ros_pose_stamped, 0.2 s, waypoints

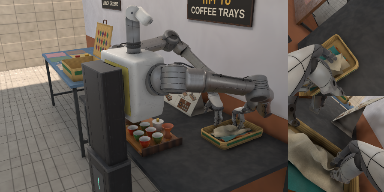R 697 -86 32, 0 1 -100, 12 99 1, 13, tips 16 36 134, 27 64 138, 7 66 135, -11 44 65. L 548 -9 104, 3 31 -95, 8 95 31, 94, tips 10 4 134, 26 -106 136, 7 -106 136, -11 -43 71. Base. Camera -579 -1065 828, 50 79 -36, 83 -55 -4
right_pose: {position: {x: 0.6968, y: -0.0864, z: 0.0317}, orientation: {x: 0.060, y: 0.998, z: 0.004, w: 0.002}}
right_gripper: {position: 0.0130}
right_thumb: {thumb_x: 0.0161, thumb_y: 0.0359, thumb_z: 0.1341}
right_index: {index_x: 0.0272, index_y: 0.0642, index_z: 0.1383}
right_middle: {middle_x: 0.0068, middle_y: 0.0660, middle_z: 0.1354}
right_ring: {ring_x: -0.0106, ring_y: 0.0443, ring_z: 0.0654}
left_pose: {position: {x: 0.5478, y: -0.0092, z: 0.1044}, orientation: {x: 0.040, y: 0.987, z: 0.157, w: 0.008}}
left_gripper: {position: 0.0944}
left_thumb: {thumb_x: 0.0096, thumb_y: 0.0045, thumb_z: 0.1341}
left_index: {index_x: 0.0256, index_y: -0.1062, index_z: 0.1358}
left_middle: {middle_x: 0.0071, middle_y: -0.1060, middle_z: 0.1358}
left_ring: {ring_x: -0.0106, ring_y: -0.0434, ring_z: 0.0714}
base: {forward: 0.0000, left: 0.0000, turn_left: 0.000}

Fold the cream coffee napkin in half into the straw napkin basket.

right_pose: {position: {x: 0.6974, y: -0.0866, z: 0.0319}, orientation: {x: 0.060, y: 0.998, z: 0.004, w: 0.002}}
right_gripper: {position: 0.0536}
right_thumb: {thumb_x: 0.0128, thumb_y: 0.0153, thumb_z: 0.1336}
right_index: {index_x: 0.0262, index_y: 0.0852, index_z: 0.1363}
right_middle: {middle_x: 0.0064, middle_y: 0.0854, middle_z: 0.1347}
right_ring: {ring_x: -0.0107, ring_y: 0.0435, ring_z: 0.0706}
left_pose: {position: {x: 0.5479, y: -0.0092, z: 0.1043}, orientation: {x: 0.040, y: 0.987, z: 0.157, w: 0.008}}
left_gripper: {position: 0.0943}
left_thumb: {thumb_x: 0.0092, thumb_y: 0.0043, thumb_z: 0.1341}
left_index: {index_x: 0.0255, index_y: -0.1062, index_z: 0.1358}
left_middle: {middle_x: 0.0070, middle_y: -0.1062, middle_z: 0.1358}
left_ring: {ring_x: -0.0107, ring_y: -0.0434, ring_z: 0.0715}
base: {forward: 0.0001, left: 0.0000, turn_left: 0.000}
